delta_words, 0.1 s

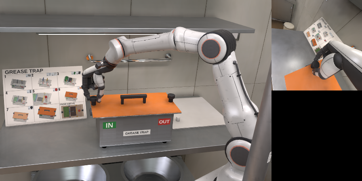R -171 537 1192, 0 100 0, -80 0 60, 16, tips 14 40 177, 27 91 178, 9 63 98, -14 59 88, -31 57 79. Base. Camera 761, 2 38 92, 100 -5 0

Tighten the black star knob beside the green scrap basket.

R near 1 tipaway 0 close 14t511512497i495490497m500500499r500500499l500500500 B500500500
